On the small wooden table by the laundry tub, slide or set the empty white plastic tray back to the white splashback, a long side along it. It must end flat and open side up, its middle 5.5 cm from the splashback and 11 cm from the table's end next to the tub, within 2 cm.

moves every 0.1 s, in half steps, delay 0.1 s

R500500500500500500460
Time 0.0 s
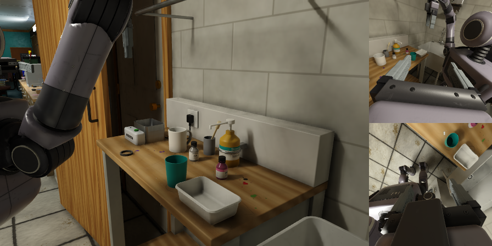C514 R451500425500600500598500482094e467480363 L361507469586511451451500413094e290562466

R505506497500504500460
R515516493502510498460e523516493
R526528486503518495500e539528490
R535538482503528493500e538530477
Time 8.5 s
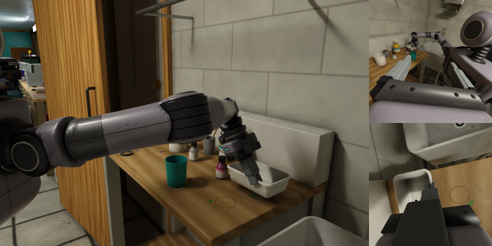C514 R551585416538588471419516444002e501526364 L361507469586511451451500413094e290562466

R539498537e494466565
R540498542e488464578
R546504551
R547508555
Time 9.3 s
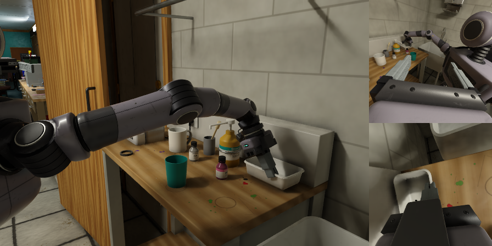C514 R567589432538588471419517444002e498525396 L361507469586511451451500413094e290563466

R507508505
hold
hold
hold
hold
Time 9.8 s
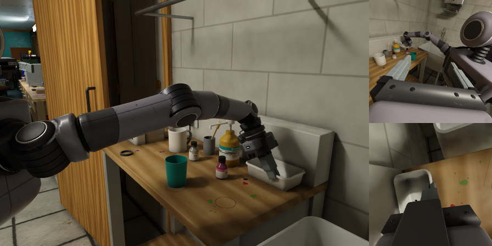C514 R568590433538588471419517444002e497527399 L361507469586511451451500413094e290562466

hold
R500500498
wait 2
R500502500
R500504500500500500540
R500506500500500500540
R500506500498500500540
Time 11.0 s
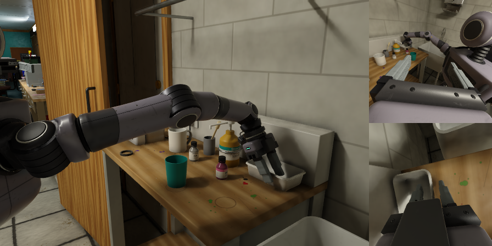C514 R568591433538588471419517444052e497527399 L361507469586511451451500413094e290563466

hold
R500498500
R496486501
R492474502
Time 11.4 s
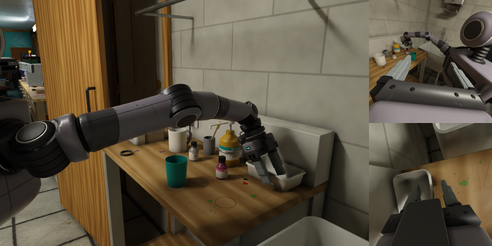C514 R568590433538588471419517444054e497527399 L361507469586511451451500413094e290563466

R486460503
R476450503
R463438500
R454432494
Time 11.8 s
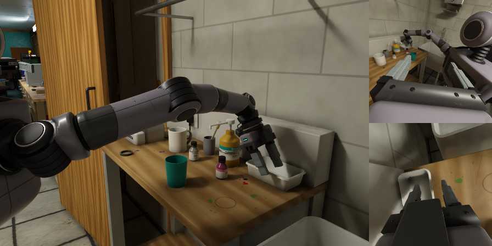C514 R565583434538588471419517444054e497522396 L361507469586511451451500413094e290562466

R446432487
R443436484
R448448485
R454458487
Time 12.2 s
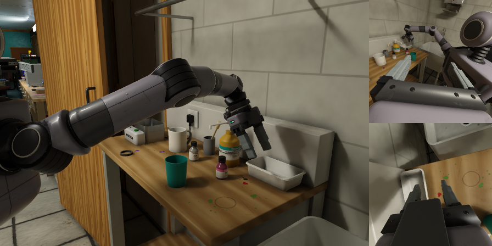C514 R552566431539588472419517444054e495510383 L361507469586511451451500413094e290563466

R467470489e500492471
R478480493e502498479
R489492496e500498490
Re498498498
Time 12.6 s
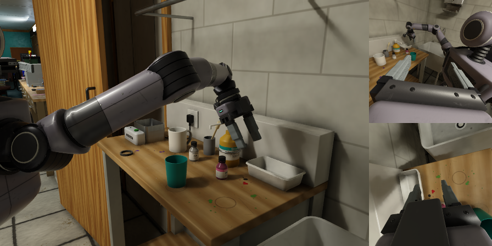C514 R546561429539588471419517444054e495509379 L361507469586511451451500413094e290562466

hold
R500500500
hold
hold
R500500502
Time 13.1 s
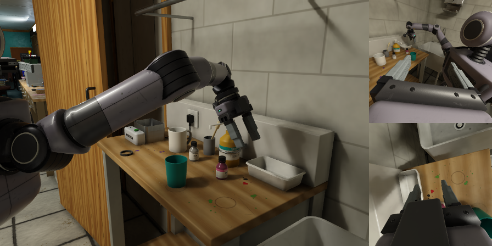C514 R546561429538588471419517444054e495509379 L361507469586511451451500413094e290562466

R498498502
hold
hold
hold
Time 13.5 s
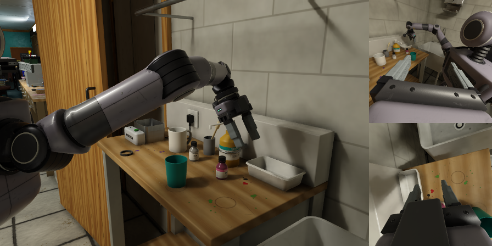C514 R545560429538588471419517444054e495509379 L361507469586511451451500413094e290562466

hold
hold
hold
hold
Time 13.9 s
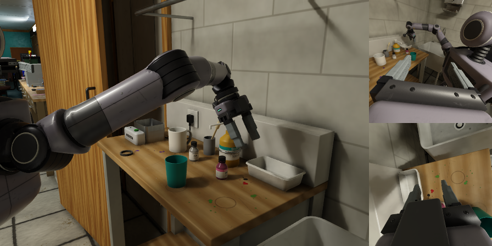C514 R546560429538588471419517444054e495509379 L361507469586511451451500413094e290562466

hold
hold
hold
hold
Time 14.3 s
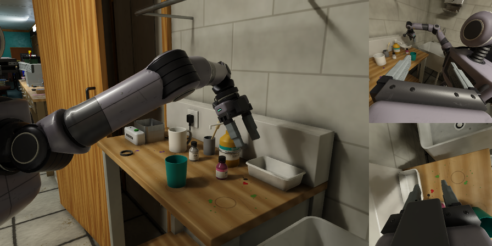C514 R546560429538588471419517444054e495509379 L361507469586511451451500413094e290562466

done
